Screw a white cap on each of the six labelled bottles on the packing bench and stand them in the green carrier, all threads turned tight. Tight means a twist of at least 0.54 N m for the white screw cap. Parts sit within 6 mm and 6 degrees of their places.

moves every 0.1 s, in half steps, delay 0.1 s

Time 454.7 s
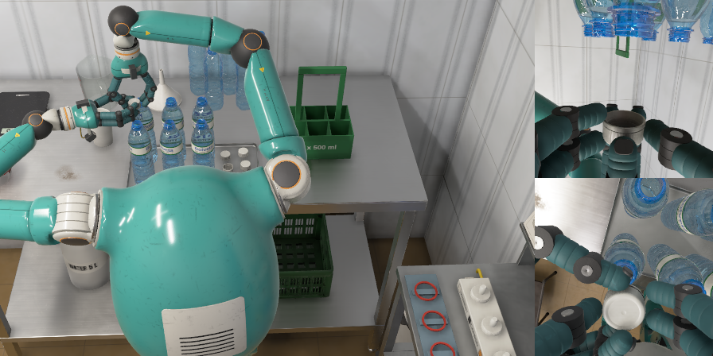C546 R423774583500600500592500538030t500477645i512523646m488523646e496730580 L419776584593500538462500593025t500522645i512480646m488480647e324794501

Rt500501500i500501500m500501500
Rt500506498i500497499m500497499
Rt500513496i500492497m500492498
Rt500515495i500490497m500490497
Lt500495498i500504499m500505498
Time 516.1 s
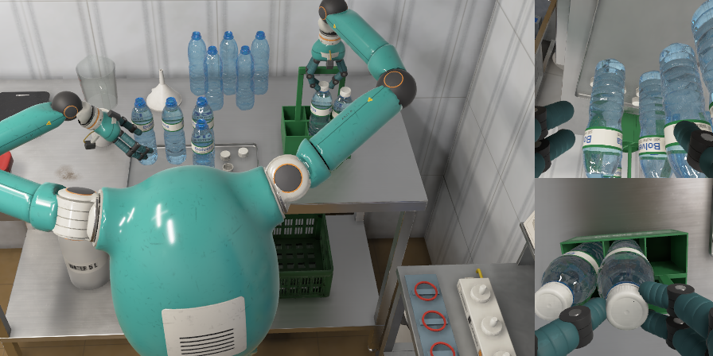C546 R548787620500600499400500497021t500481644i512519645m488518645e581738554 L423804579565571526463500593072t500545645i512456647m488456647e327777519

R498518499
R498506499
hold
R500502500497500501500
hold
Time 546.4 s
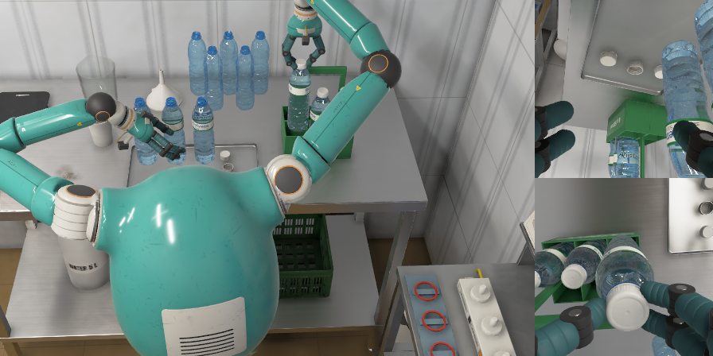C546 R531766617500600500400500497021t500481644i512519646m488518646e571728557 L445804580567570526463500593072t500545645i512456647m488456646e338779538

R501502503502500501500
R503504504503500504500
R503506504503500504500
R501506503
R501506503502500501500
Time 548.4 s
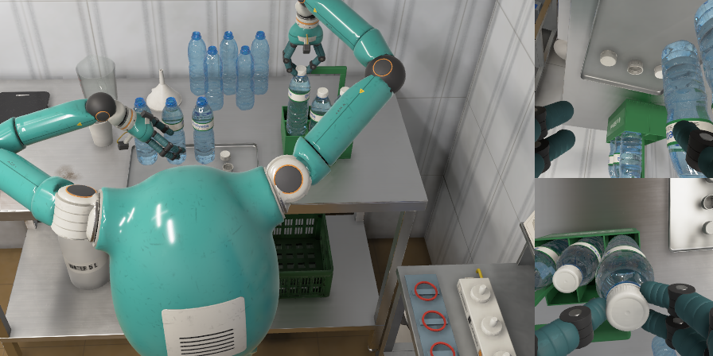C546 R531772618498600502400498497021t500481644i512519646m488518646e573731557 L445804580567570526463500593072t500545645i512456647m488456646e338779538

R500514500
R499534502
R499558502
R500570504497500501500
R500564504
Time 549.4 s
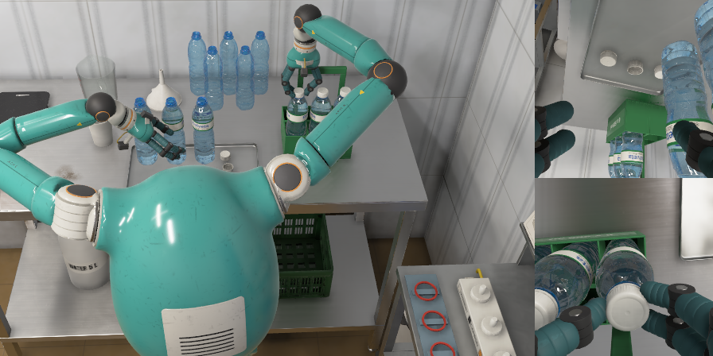C546 R531792620498600500400498497021t500481644i512519646m488518646e576735558 L445804580567570526463500593072t500545645i512456647m488456646e338780539

hold
hold
R500498500
hold
hold
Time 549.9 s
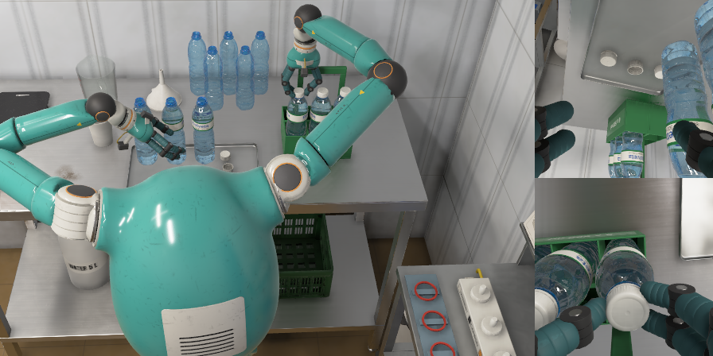C546 R531792620498600500400498497021t500481644i512519646m488518646e576735559 L445804580567570526463500593072t500545645i512456647m488456646e338780539

R500498500
hold
hold
hold
hold
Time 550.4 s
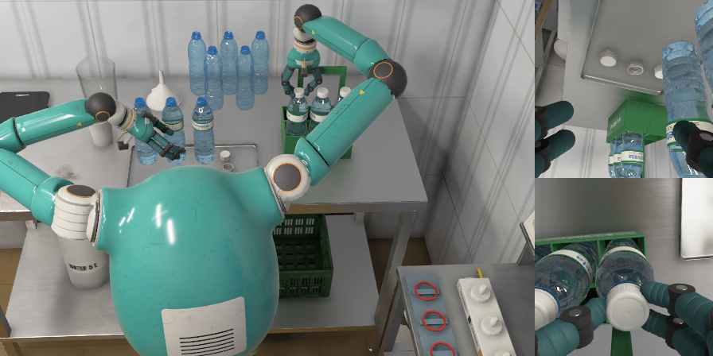C546 R531792620498600500400498497021t500481644i512519646m488518646e576735559 L445804580567570526463500593072t500545645i512456647m488456646e338780539

Rt500533482i500469485m500470484 L500500500502502501500t500499500i500501500m500501500
R500502500t500517493i500484494m500485494 L495496502513512501500t500491500i500509500m500509500
R501504498t500499500i500500501m500500501 L488490505527522501500t500488500i500512500m500512500
Rt500499500i500501500m500502500 L477482508546536503500t500489500i500512500m500512500
R500504500t500498500i500503500m500503500 L473476512563548502500t500495500i500504500m500504500
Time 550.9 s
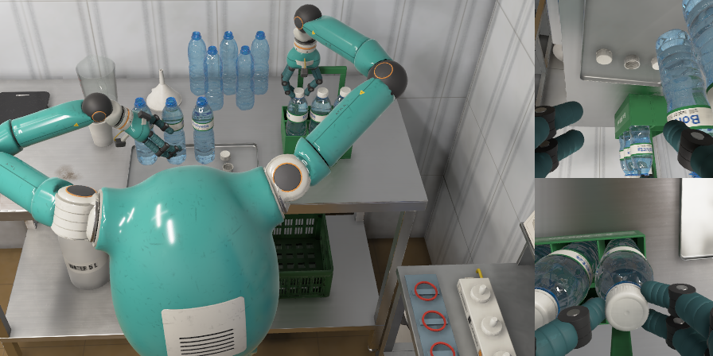C546 R531792620498600501400498497024t500479644i512521646m488519646e576735558 L443802581569567528475486596054t500536646i512464647m488465646e336780537

Rt500497500i500503500m500503500 L469474515572554505500t500481495i500514497m500514497
R501502498t500497500i500503500m500503500 L466474516579552507500t500495499i500504499m500504499
R500486496i500503500 L466472516583550507500t500502501i500500501m500500501e483542456
R499468493i500502500m500503500 L467472514585548508500
R500450491t500499500 L467472514586544509500m500497501
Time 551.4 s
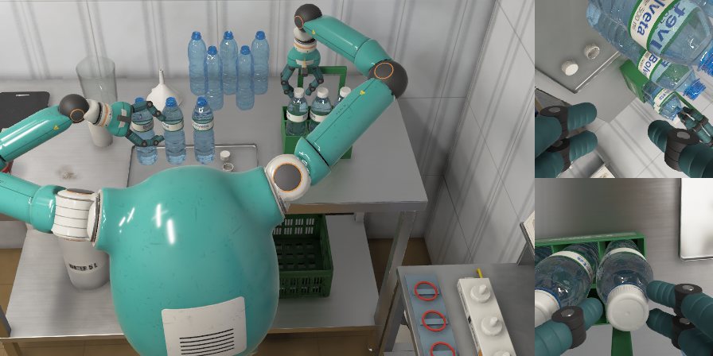C546 R531791619498600500400498497031t500476644i512525646m488524646e576735558 L434795585580550533520426564039t500528645i512471646m488472646e330788524

R501442487t500498500m500502500 L466472516591540509500i500499500
R489450483t500498501i500501500 L465472517594536511500t500501500
R472468480t500498501 L465472517595534514500
R450488475500496500500 L465472517595530514500
R430504469500490500500m500501500 L464472517598524513500
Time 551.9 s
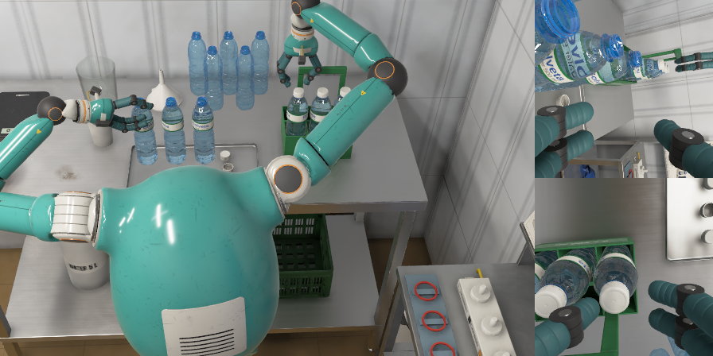C546 R527779615498600501400498496036t500473645i512526646m488526646e575733557 L425786589588529537539411477044t500531646i512470647m488470647e330803517

R418522466501466498500e473482515 L464472517600520514500
R414534466501436498500e471484520 L466472516600516514500
R423542469500416500500e469492527 L468474517595510514500
R434544475500404500500 L469474515588506514500
R443546480500400500500 L477482513568504510500
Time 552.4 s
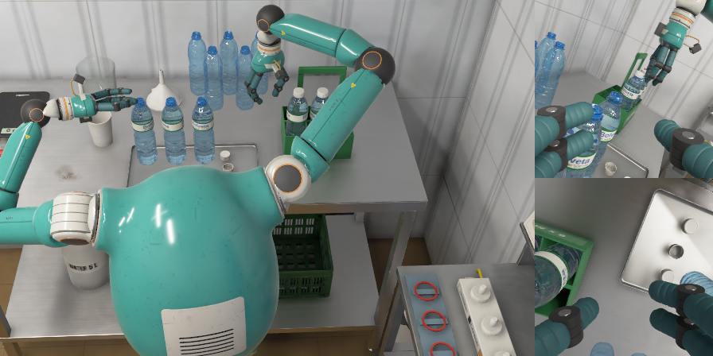C546 R506787606499600500415499447036t500473645i512526646m488527646e568729561 L416778593592507539539471413044t500531646i512470647m488470647e339822517

R445544479502398501500 L484486507546502507500
R445544479502398501500e472506530 L492494502525500505500
R444544481502398501500e467504532 L497498501511500501500
R444552481502398501500
R446564482501400498500
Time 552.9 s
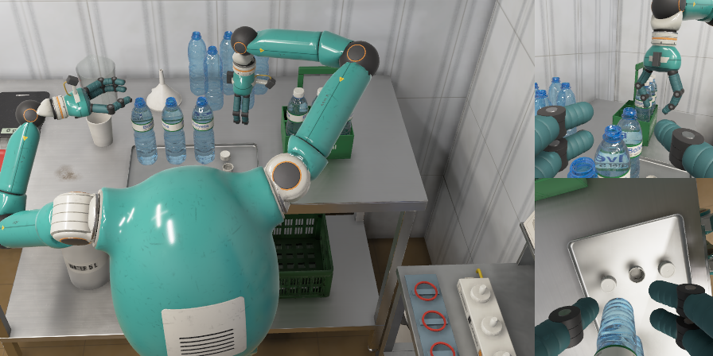C546 R491799600499600500496500400036t500473645i512526646m488527646e560730570 L413776595592499538538501408044t500531646i512470647m488470647e345828520

R454578484501414498500
R464592487500432500500
R478596490499458502500e475534534
R491594495501482503500e481532526
R498574499502494501500
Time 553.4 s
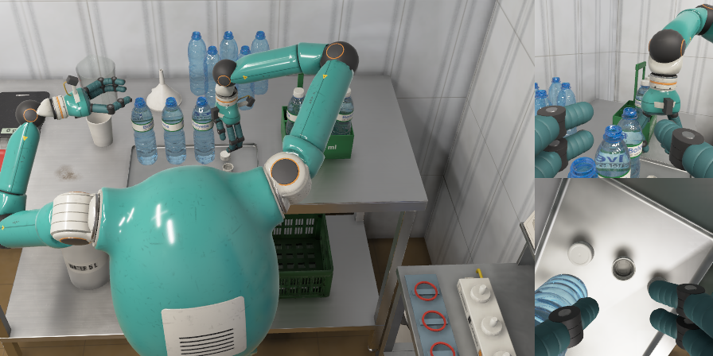C546 R481823597500600499555499417036t500473645i512526646m488527646e550739582 L413775595592499538538501408044t500531646i512470647m488470647e345828520

R500552500
R500526500
hold
hold
hold
hold
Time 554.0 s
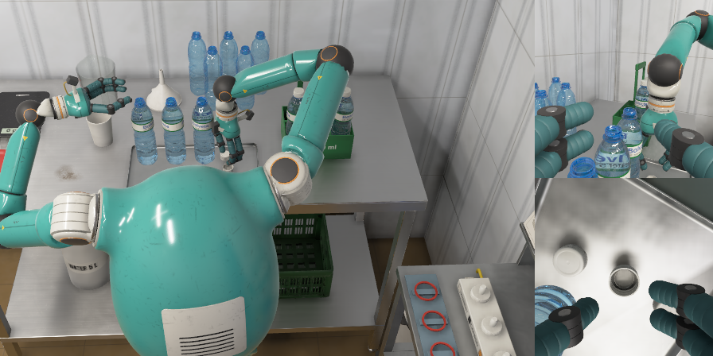C546 R481832597500600500557500418036t500473645i512526646m488527646e548743585 L413776595592499538538501408044t500531646i512470647m488470647e345828520

hold
R501500503
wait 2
R501516498
R501534498
R501548498
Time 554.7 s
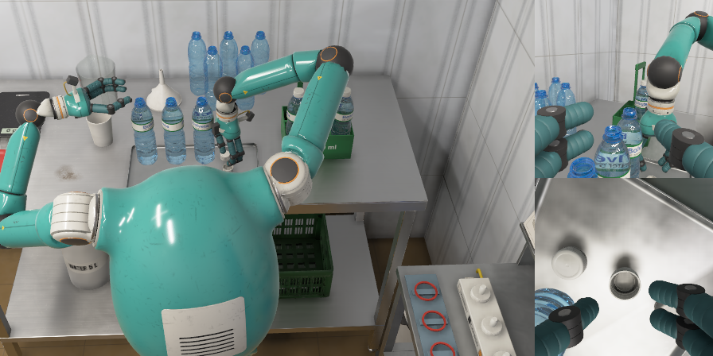C546 R481834597500600500557500418036t500473645i512526646m488527646e548744585 L413776595592499538538501408044t500531646i512470647m488470647e345828520

R500550500
R500540500
R500528500
R501514498
R500504500
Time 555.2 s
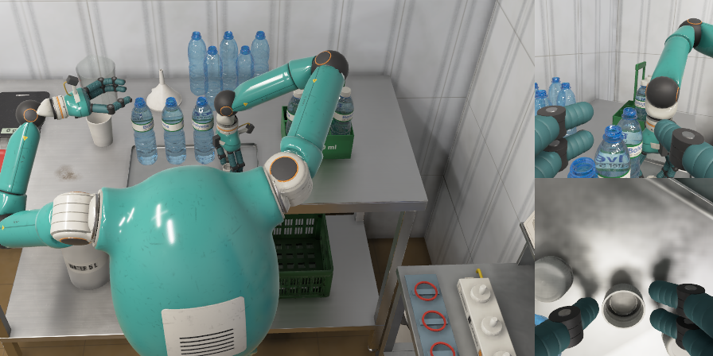C546 R481845597500600500557500418036t500473645i512526646m488527646e546750588 L413776595592499538538501408044t500531646i512470647m488470647e345828520

Rt500499500
hold
Rt500504500i500497500m500496500
Rt500505500i500496500
Rt500505500i500496500m500496500
Rt500505500i500496500m500496500
Rt500504500i500496500m500496500
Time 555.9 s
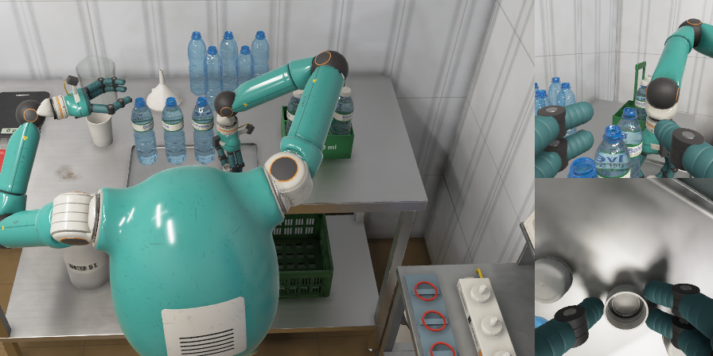C546 R481845597500600500557500418028t500477645i512522646m488523646e546750589 L413776595592499538538501408044t500531646i512470647m488470647e345828520

Rt500501500i500499500m500499500
Rt500505498i500497499m500497499
Rt500510496i500494498m500493498
Rt500514495i500490497m500490497
hold
Ri500490497m500489497
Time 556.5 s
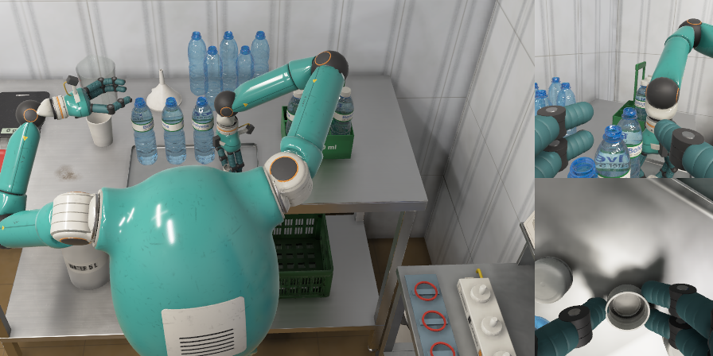C546 R481845597500600500557500418023t500481645i512521646m488521646e546750589 L413776595592499538538501408044t500531646i512470647m488470647e345828520

hold
R500496500
R500482500i500490497
R500462500
R500436500e513462480
R500412500e514454474
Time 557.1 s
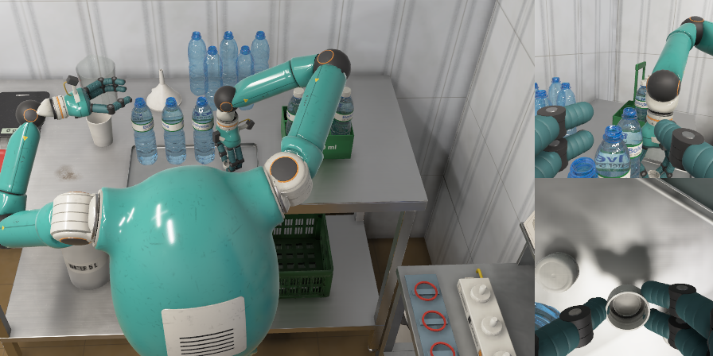C546 R481839597500600500557500418023t500481645i512520646m488521646e547748587 L413776595592499538538501408044t500531646i512470647m488470647e345828520

R500398500500490500500e519454469
R501396498500480500500
R500394500500468500500
R500394500498462499500
R497392501498458499500
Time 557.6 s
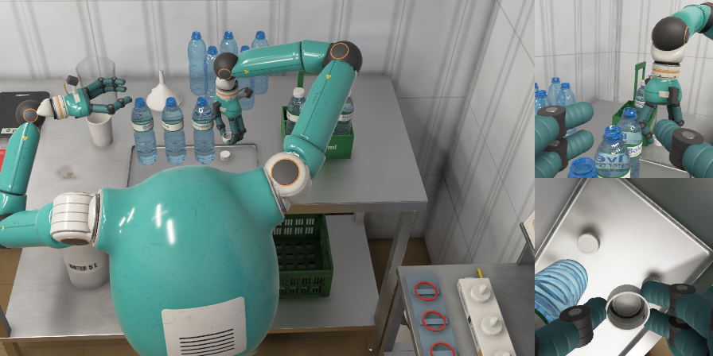C546 R481811597499600500571501429023t500481645i512520646m488521646e552737580 L413776595592499538538501408044t500531646i512470647m488470647e345828520

R493394501500456500500e497468480
R481398501500452500500e482468488
R465402501500450500500e462472499
R443416503500446500500e442476509
R425432504500444500500
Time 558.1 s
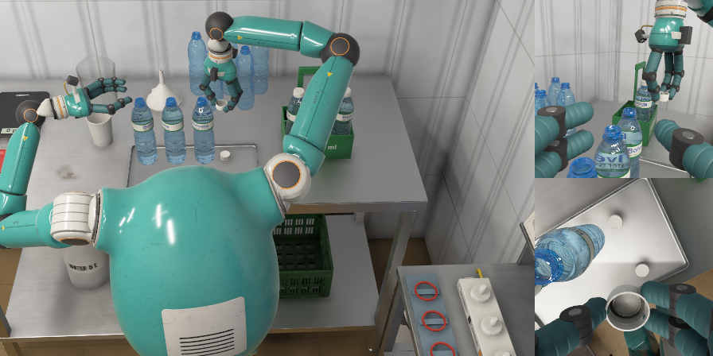C546 R476783597499600500594501466023t500481645i512520646m488521646e549729576 L413776595592499538538501408044t500531646i512470647m488470647e345828520

R407454504500446500500 L500500500
R399478506500450500500
R394490506502454501500
R394498506502458501500
R399504506500462500500e400508504
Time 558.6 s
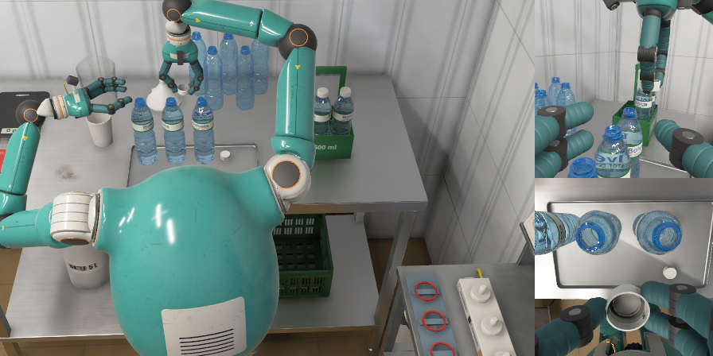C546 R449774598500600499599500514023t500481645i512520646m488521646e524727581 L413776595592499538538501408044t500531646i512470647m488470647e345828519

R408504506502466501500
R431502505502474501500
R455498503502482501500
R479502500
R494502499
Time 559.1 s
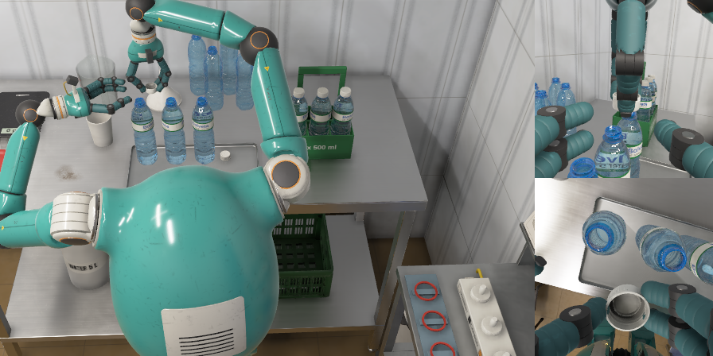C546 R430774600501600500592500538023t500481645i512520646m488521646e502730581 L413775594592499538538501408044t500531646i512470647m488470647e345828520

hold
hold
L517502507
L536502513
L553502520497500501500
L559504521
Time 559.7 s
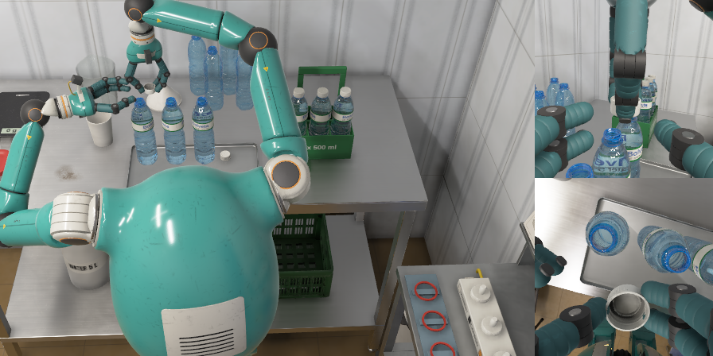C546 R430775599500600500593500538023t500481645i512520646m488521646e501730581 L417776596592499538538501408044t500531646i512470647m488470647e346828522

L551502519500498500500
L533502514
R500500500 L517500507
hold
hold
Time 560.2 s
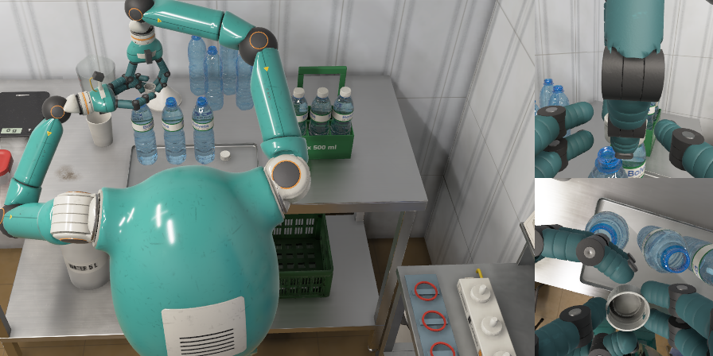C546 R430775600500600500593500538023t500481645i512520646m488521646e501730581 L428777600592500539539500408044t500531646i512470647m488470647e349828528

hold
L498502499t500491500i500509500m500509500
L498502499500502500500t500498500i500502500m500501500
Lt500495499i500504499m500504499
L500500500t500495500i500505500m500505500
Lt500495500i500505500m500505500
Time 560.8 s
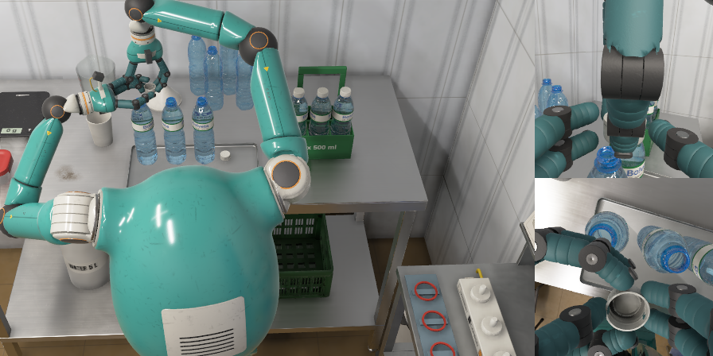C546 R430775600500600500593500538023t500481645i512520646m488521646e501730581 L428777600592500538538500408034t500526645i512475646m488474646e349828528

Lt500496500i500504500m500504500
Lt500499500i500501500m500501500
Lt500496498i500503499m500502499
Rm500488496 Lt500492497i500505498m500505498
Lt500491497i500506498
R500500500t500509497i500492498m500491497 Lm500505499
Rt500503499i500497499m500497499
Rt500499500i500501500m500501500
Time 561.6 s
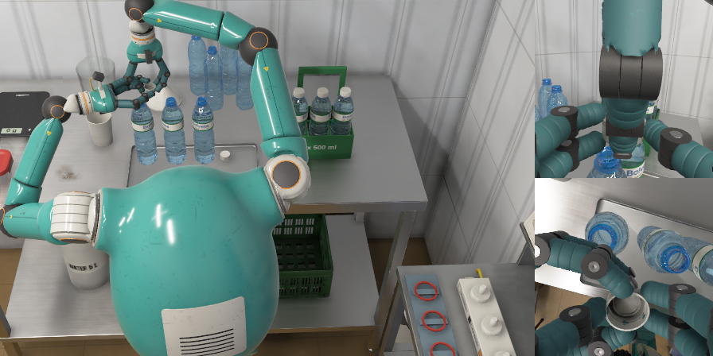C546 R430775600500600500593500538023t500480645i512520646m488521646e501730581 L428777600592500538538500408026t500522645i512479646m488479646e349828528

Rt500498500i500502500m500502500
Rt500497500i500504500m500503500
Rt500496500i500504500m500504500
Rt500493500i500506500m500506500
hold
hold
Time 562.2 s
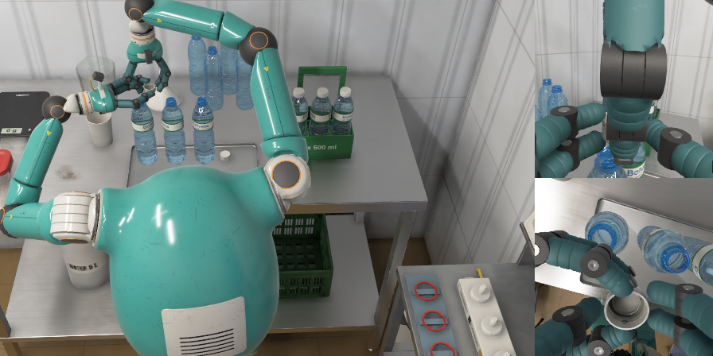C546 R430775600500600500593500538034t500474645i512525646m488526646e501730581 L428777600592500538538500408025t500522645i512479646m488479646e349828528

hold
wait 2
R500496500
R500482500
R500464500
R500442500
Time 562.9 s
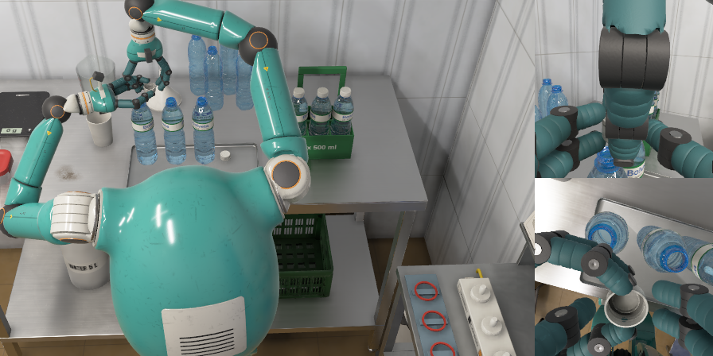C546 R430773600500600500593500538041t500471645i512528646m488529646e501729581 L428777600592500538538500408025t500522645i512479646m488479646e349828528

R500430500 L501500498496500498500
R499440497 L501500498480500491500
R500458500 L500500500457500483500
R500478500 L500500500432500474500
R500494500 L500500500414502466500
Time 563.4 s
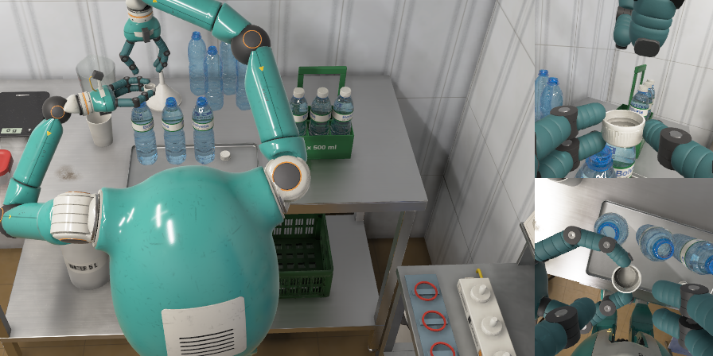C546 R430758600500600500593500538041t500471645i512528646m488529646e496725576 L428777600592500538538482409025t500522645i512479646m488479646e348827527

L500500500407502462500
L500500500403500460500
L501500498403500460500
L501500498403502460500
L502500501402502462500
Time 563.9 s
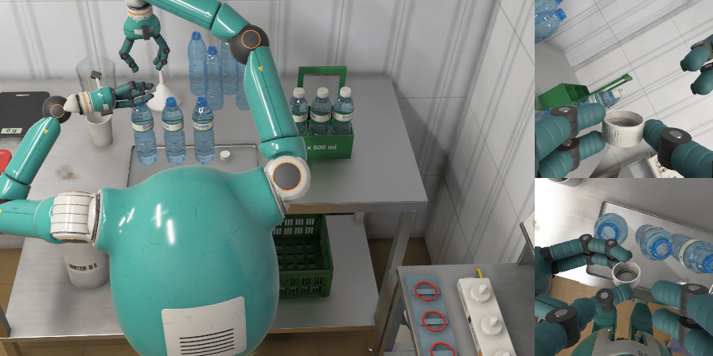C546 R430757600500600500593500538041t500471645i512528646m488529646e496724576 L428777600592500538517410459025t500522645i512479646m488479646e342820525

L502500501402502462500
L500500500402502462500
L500500500402502462500
L501500498402500462500
R500502500 L501500498402500462500
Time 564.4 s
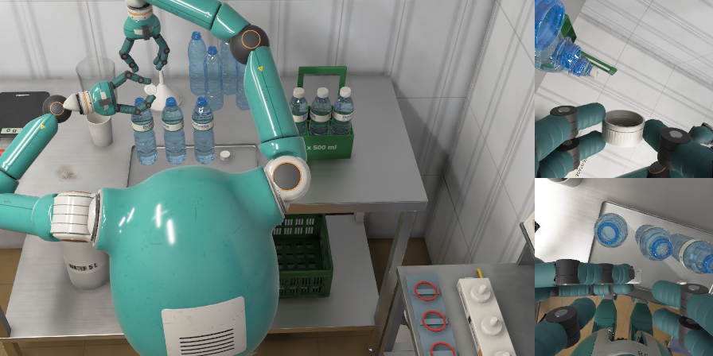C546 R430757600500600500593500538041t500471645i512528646m488529646e496724576 L428777600593500537481414547025t500521645i512479646m488479646e335810523

R500512500 L501500498402502462500
R500528500 L502500501408502463500
R499546502 L502500501427500471500
R499558502 L500500500449500481500
R500554500 L500500500474500490500
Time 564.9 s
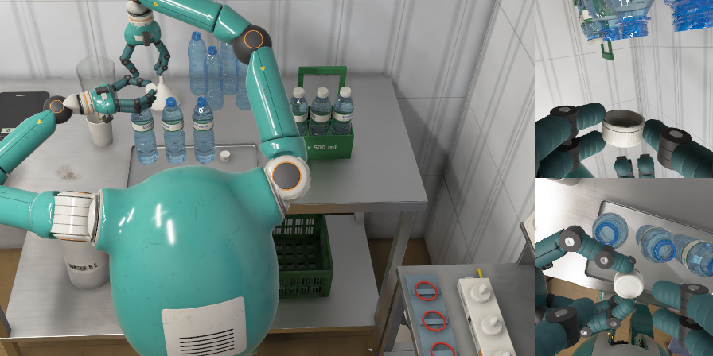C546 R430763600500600500593500538041t500471645i512528646m488529646e498726578 L428777600593500538463487592025t500521645i512479646m488479646e331799521

R501542498e515510510 L500500500491500495500
R500532500e511506506
R500524500
R500516500
hold
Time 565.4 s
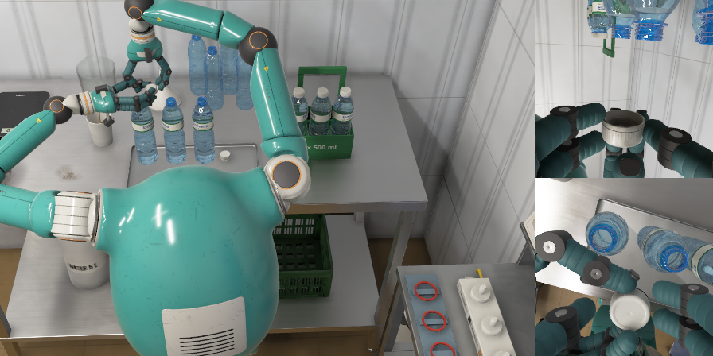C546 R430774600500600500593500538041t500471645i512528646m488529646e501730581 L428777600593499538462501593025t500521645i512479646m488479646e330798521

hold
hold
R505500498t500508500i500492500m500492500
R508500498t500502500i500499500m500499500
R508500498t500506499i500496499m500495499
R503500499t500505500i500496500m500495500
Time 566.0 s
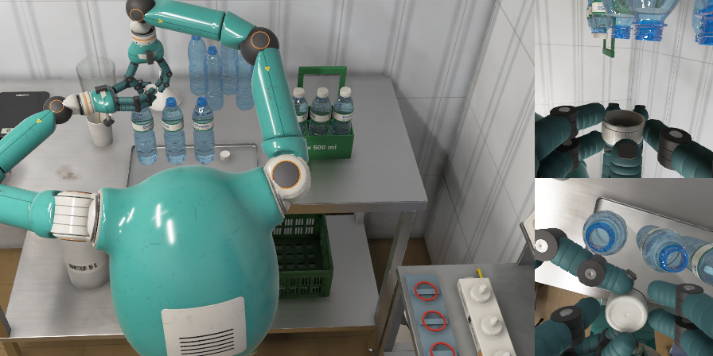C546 R431775599500600500593500538033t500475645i512525646m488525647e502730581 L428777600593499538462500593025t500521645i512479646m488479646e330798521

Rt500504500m500496500
Rt500498501m500496501
Rt500497500i500496500m500496500
Rt500506498i500498499m500497499
Rt500512496i500495498m500494497
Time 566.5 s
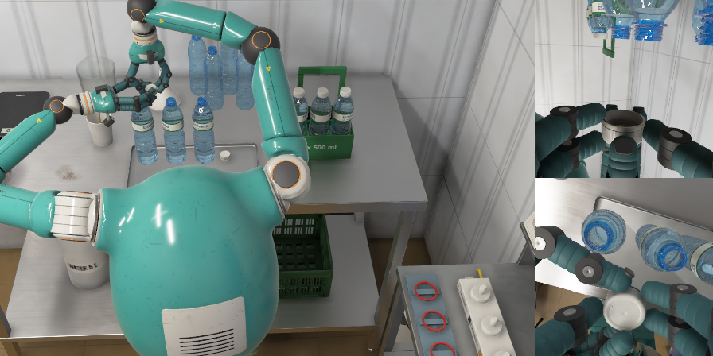C546 R431775599500600500593500538028t500476646i512520646m488520647e503730582 L428777600593499538462500593025t500521645i512479646m488479646e330798521

Ri500495498m500494497
Rt500510497m500493497 Lt500495499i500505499
Ri500494499m500492498 Lt500498500i500502500m500502500
Lt500501500i500499500m500499500
Lt500502500i500498500m500498500
Ri500494498 Lt500503500i500497500m500496500
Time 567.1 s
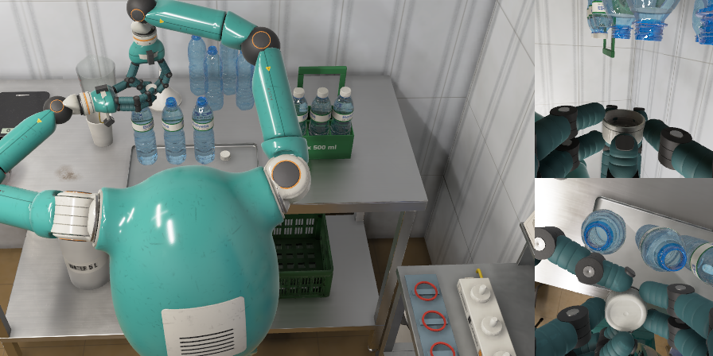C546 R431775599500600500593500538023t500479645i512519646m488520646e503730582 L428777600593499538462500593027t500523645i512478646m488479647e330798521

Lt500504500i500496500m500495500
Lt500512500i500488500m500488500
Lt500519500i500481500m500481500
hold
Lt500510500
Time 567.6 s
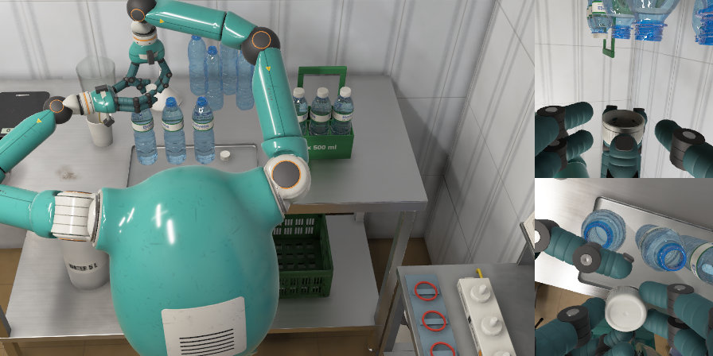C546 R431775599500600500593500538023t500479645i512519646m488520646e503730582 L428777600593499538462500593051t500535646i512466647m488467647e330798521

hold
Li500498500m500498500
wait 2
L498500499
L487500495
L470502488499500502500
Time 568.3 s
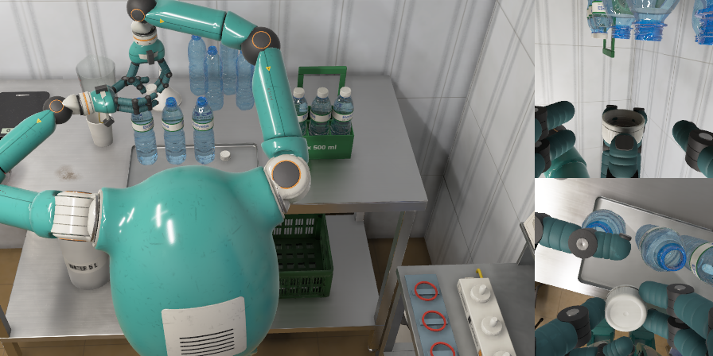C546 R431775599500600500593500538023t500479645i512519646m488520646e503730582 L427777600593499538462500593071t500545646i512456647m488456647e330798520

L449504481498500504500
R500500500500496500500 L436510476495500509500
R497500501500482500500 L444532485488496521500
R494500503500464500500 L462550498479492534500
R490502510500440500500 L480558507475490541500
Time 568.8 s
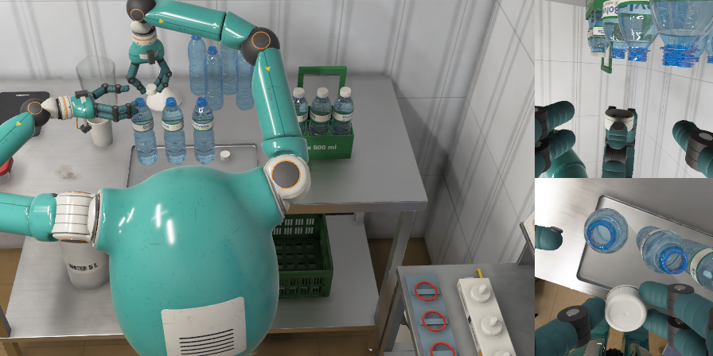C546 R431775599500600500589500546023t500479645i512519646m488520646e502730582 L414782596591513540460502592071t500545646i512456647m488456647e326794509

R488504514501420503500t500508498 L489560512476488544500
R485504515501408503500t500509498 L491560513476486544500
R483504514502402501500t500510497i500493497m500491497 L492558511479484543500
R483504514501398498500t500512496i500492497m500490497e473516499 L492554511481482540500
R483504514500398500500e473514499 L492548511483484534500
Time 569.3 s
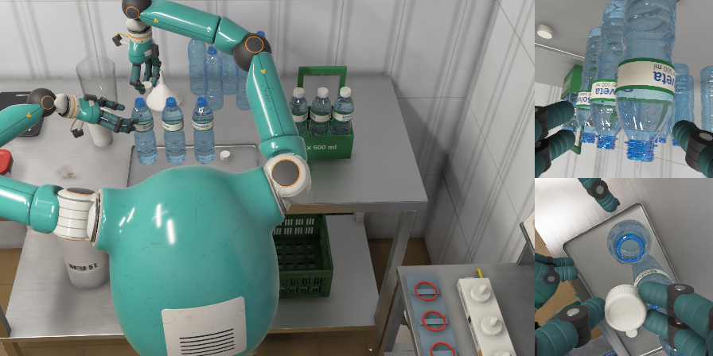C546 R427776603500600500528500596023t500479645i512519645m488520646e498736584 L410799599572554543447503585071t500545646i512456647m488456647e325774511

R483502514502398501500t500513495i500491497m500489496e478514499 L495536509487488527500
R484506516502400501500 L497524505492490518500
R483504514502404501500 L499510502497494510500
R485502510502412501500
R489502508502434501500
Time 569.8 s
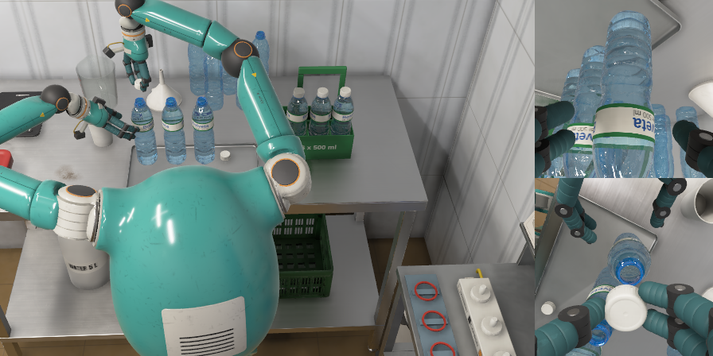C546 R422777607500600500440500580023t500480645i512519645m488520646e490740584 L408806600557569544439500579071t500545646i512456647m488456647e327770517

R493502508500456500500
R496502503500476500500t500511497i500493498m500491498
R499500502t500509497i500494498m500492498
hold
Rt500509497
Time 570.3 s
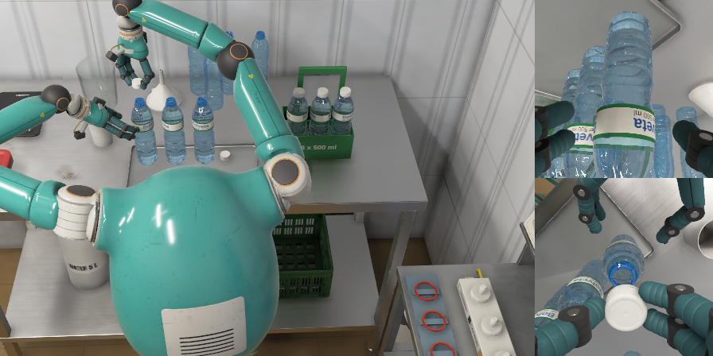C546 R421777608500600500419500559023t500479645i512519646m488520646e488741583 L408806600557570544439500579071t500545646i512456647m488456647e327770517

L501500503
L510506510
L520514518
L531520526
L539522533
